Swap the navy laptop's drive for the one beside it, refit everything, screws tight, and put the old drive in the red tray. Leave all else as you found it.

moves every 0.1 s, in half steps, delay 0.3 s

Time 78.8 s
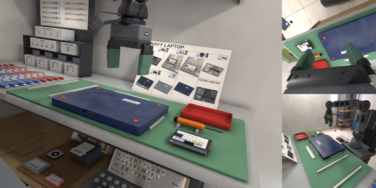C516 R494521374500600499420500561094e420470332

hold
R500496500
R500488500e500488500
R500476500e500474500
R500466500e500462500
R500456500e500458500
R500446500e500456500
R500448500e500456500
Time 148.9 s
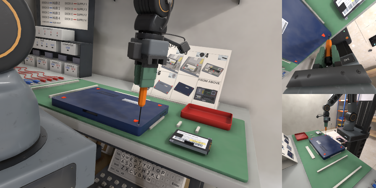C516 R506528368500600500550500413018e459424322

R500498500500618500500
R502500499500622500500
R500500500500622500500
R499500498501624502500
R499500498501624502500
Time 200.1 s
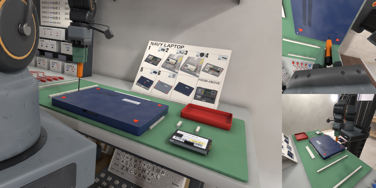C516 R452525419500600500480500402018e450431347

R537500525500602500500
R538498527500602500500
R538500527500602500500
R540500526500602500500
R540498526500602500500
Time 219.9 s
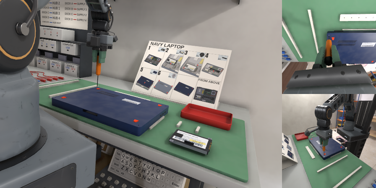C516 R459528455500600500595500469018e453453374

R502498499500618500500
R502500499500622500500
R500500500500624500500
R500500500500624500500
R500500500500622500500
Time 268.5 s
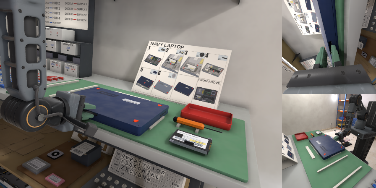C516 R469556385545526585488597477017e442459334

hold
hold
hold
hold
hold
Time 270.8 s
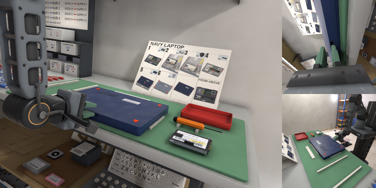C516 R469555385545526585487596477017e442457333

R502490503
R502488503
R501496502
hold
hold
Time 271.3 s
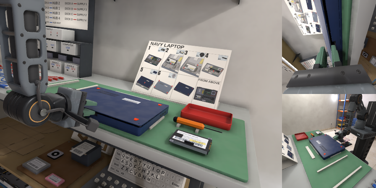C516 R469553386545526585487597477017e442456332

R503500505510500494500
R505500509519500489500
R507502512525500488500
R507500512525500488500
R506500510521500488500
R502500508516500491500
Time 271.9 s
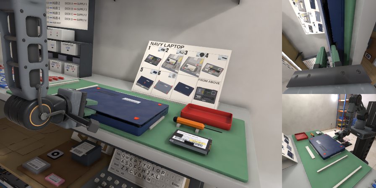C516 R470553387546516587492599486017e443462336

R502500503509500495500
R501500502503500498500
hold
R500498500500500500483
hold
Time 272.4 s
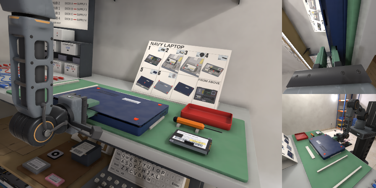C516 R471553389547500588500600500017e445469339

hold
R500500500
hold
hold
R500500500
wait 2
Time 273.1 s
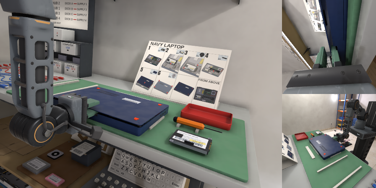C516 R471553389547500588500600500016e445469339

hold
R500498500502500499500
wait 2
R500484500
R500470500
R499466498
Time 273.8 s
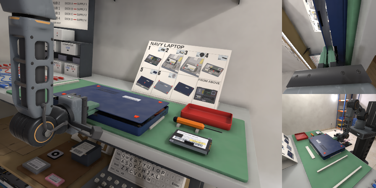C516 R471553389547500588500600500002e445469339

R500474500
R500484500
hold
hold
R500498500503500498500
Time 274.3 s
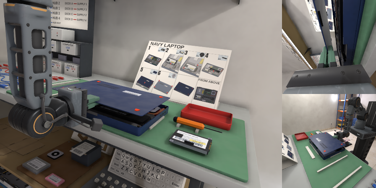C516 R471547389547500588500600500002e443463336

hold
hold
R472502507
R439504513
R404506521
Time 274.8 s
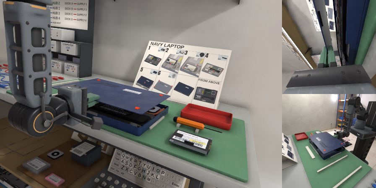C516 R471547389547499588500600501002e443463336

R386508525
R376506532
R376504537
R379504542
R380502544
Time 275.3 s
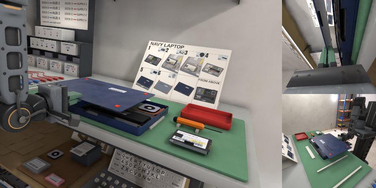C516 R450549394547499588500600501002e422465342

R381502546500496500500
R381500546
R382500547
R382502547
R387502544
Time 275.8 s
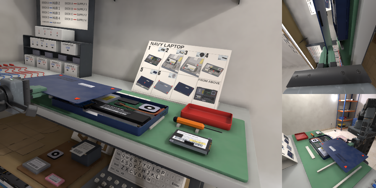C516 R419550406547500588500600500002e398468341

R396502540503498501500
R419512531
R447524520
R476534511
R493534504
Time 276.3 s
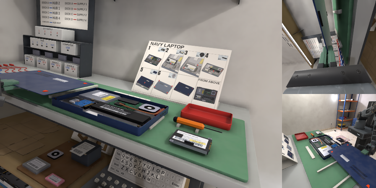C516 R390551418546500589500600501002e383477338

R500522500
hold
hold
hold
hold
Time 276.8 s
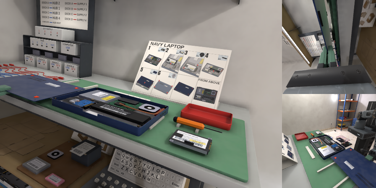C516 R385558420546499589500600501002e381484340

R502500499502502499500
R504504500
R504508500
R504508500
R502506499
R500506500
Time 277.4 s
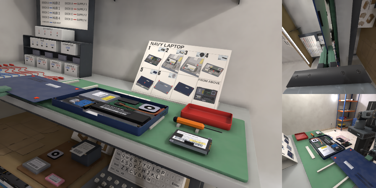C516 R385559420547499588500600501002e381484340

R500506500
R500506500
R500504500
R500498500
R500498500
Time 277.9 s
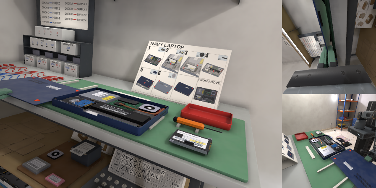C516 R385561420547499588500600501002e381486340

hold
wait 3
R500500500500500500510
R500500500498500501509
hold
hold
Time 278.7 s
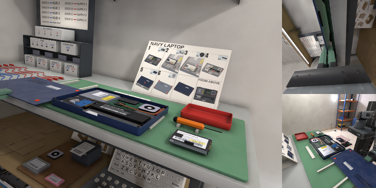C516 R385561420547499588500600501002e381486340

hold
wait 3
R499500494
R495500487
R490498483
R489498481
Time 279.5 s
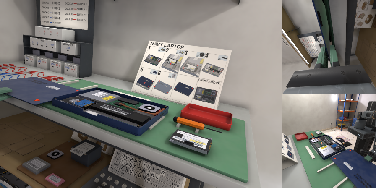C516 R385561420547500588500600500011e381486340

R491500480
R490502478
R491502480
R491496484
R495472491
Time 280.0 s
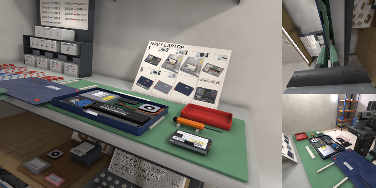C516 R383561415547500588500600500011e378484338

R502446499500498500540
R513430502495488503540
R525430500488478507540
R544444492482472508540
R560462485477468508540
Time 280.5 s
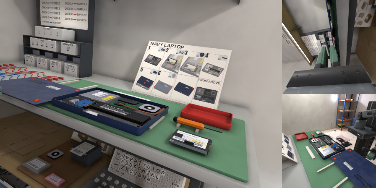C516 R382553412545500589500600500011e379474336

R572476481474468507538
R575480479474472507500
R574480477475476505500
R573482475475478505500
R575484470474480503500
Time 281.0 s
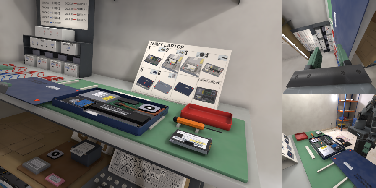C516 R396542409520521596495598480054e399451330

R575488465473486501500
R573494459469494501500
R573500455463502503500
R573504450456510504500
R570508445452516504500
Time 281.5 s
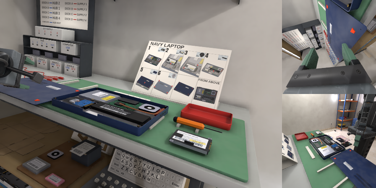C516 R415538401503544590497590457070e416438319

R564510439450518505500
R562514435451518507500
R562516434452520508500
R562514434450522509500
R561514432450522512500
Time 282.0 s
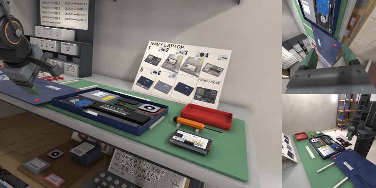C516 R433540386509576564487565425070e423431307

R561512432450522514500
R559512433451522516500
R553512439454522516500
R539510455467518511500
R522506474481510506500
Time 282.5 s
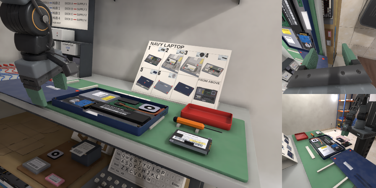C516 R449543367507597523466525409070e429430304

R513504486490506503500
R509502491493504504500
R506502494
hold
hold
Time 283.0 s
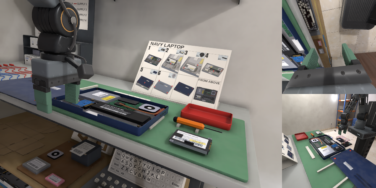C516 R457545358501600501454501411070e433432306

hold
B503500500
B514500500
B528500500
B542500500
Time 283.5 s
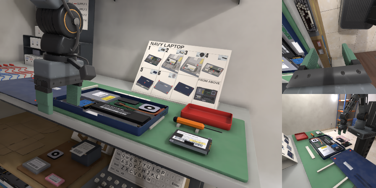C516 R457545357500600500454500411070e433432306

B552500500
B559500500
B562500500
B561500501
B555500501
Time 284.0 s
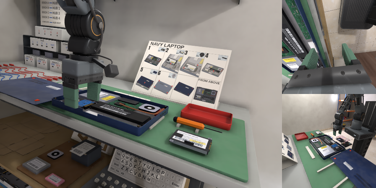C516 R471545375500600500454500411070e447432324

B545500500
B533500500
B519500500
hold
hold
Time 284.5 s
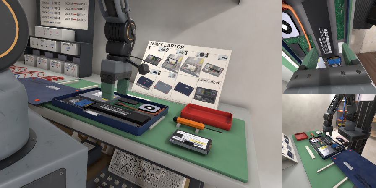C516 R487545395500600500454500411070e461432342

hold
hold
R500522500
R499544498
R499554498
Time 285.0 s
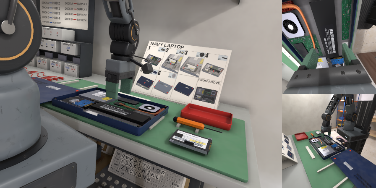C516 R488545397500600500454500411070e464432346

R501550497
R501540497
R500532500
R500518500
R500506500
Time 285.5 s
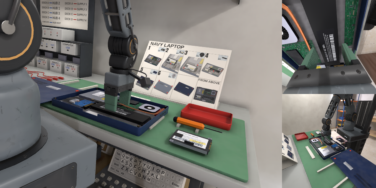C516 R488557396500600500454500411070e468437353

hold
R500498500500500500460
R500500500500500500460
R500500500500500500460
hold
R500500500500500500460
R500500500500500500460
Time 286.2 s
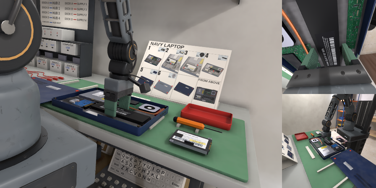C516 R488560396500600500454500411068e469438355

R500500500500500500490
R500500500500500500490
R500500500500500500490
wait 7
R500498500
hold
R501496502
R501494502
hold
R501492502
hold
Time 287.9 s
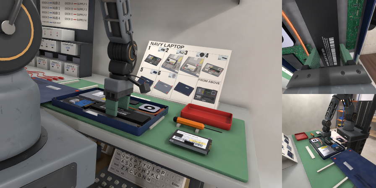C516 R488559396500600500454500411058e469438355

R500498500
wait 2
R498472501
R491450505
R458454523
R422474546
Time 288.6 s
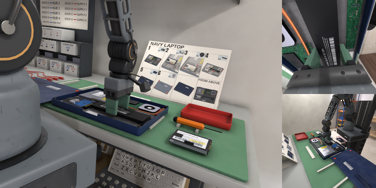C516 R488558396500600500454500411058e468437353

R402490559
R400496558
R400500558
R398500559
R396500560
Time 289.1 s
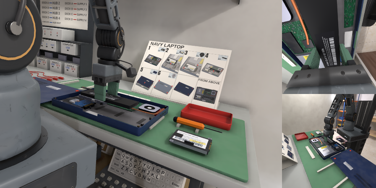C516 R472550406500600500454500411058e458436354

R398498559
R398500559
R398500559
R398500559
R399498561
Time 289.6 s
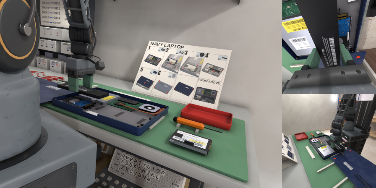C516 R446550422500600500454500411058e446441363

R403498556501500502500
R412502551
R433512540
R456522527
R479530512
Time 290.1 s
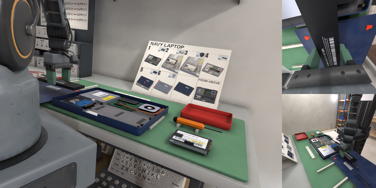C516 R420550437500600500454500411058e434452371

R493530504
R500520500
hold
hold
hold
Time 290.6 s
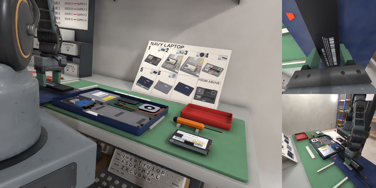C516 R412557442500600500454500411058e431458375

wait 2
R500500500
R500504500
R500506500
R500504500
R502504499
R502504499
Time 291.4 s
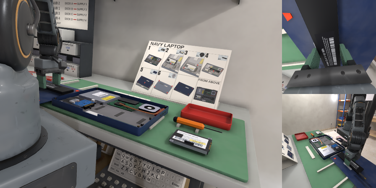C516 R412558442500600500454500411058e430459376

R500506500
R500504500
R500498500
hold
hold
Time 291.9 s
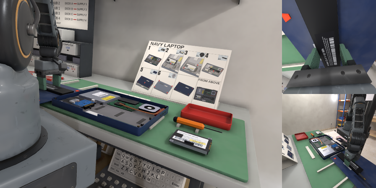C516 R412559442500600500454500411058e430460376

hold
hold
hold
R500500500500500500510
hold
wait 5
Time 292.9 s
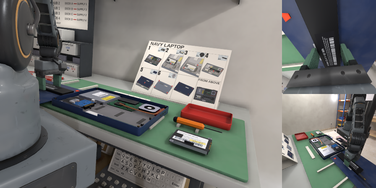C516 R412559442500600500454500411068e430459376

hold
R500470500
R505444497500500500466
R537436484
R575450470
R600468462
R611486457
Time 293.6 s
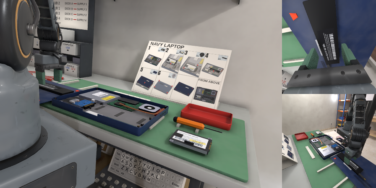C516 R415550441500600500454500411068e433454372

R614494455
R616494454
R616494454
R616496454
R615494456
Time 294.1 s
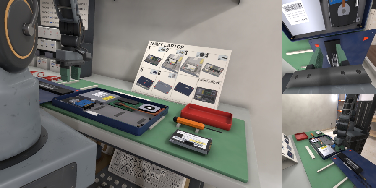C516 R443545430499600501454500411034e446442364

R617494455
R617494455
R616496454
R614494455
R616494454
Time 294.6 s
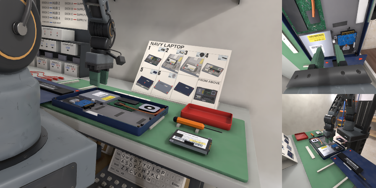C516 R473544417499600500454500411034e459437356

R617494455
R617494455
R617494455
R617494455
R617494455
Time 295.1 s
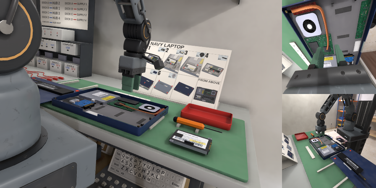C516 R503542405499600500454500411034e471436350

R617494455
R617494455
R612500458499500498500
R581526469
R546550484
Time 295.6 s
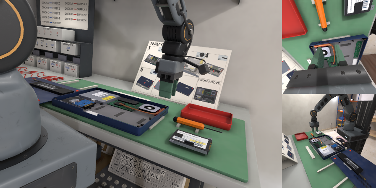C516 R533541393499600500454500411034e484440346

R517554497
R501542502
R495522503
hold
hold
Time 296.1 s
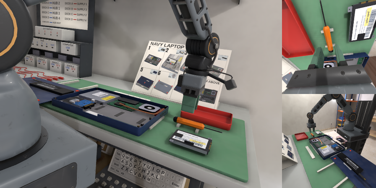C516 R544550389499600500454500411034e493447348

R500500500
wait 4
R488520507
R476540511500502500500
R480548509
R493540504
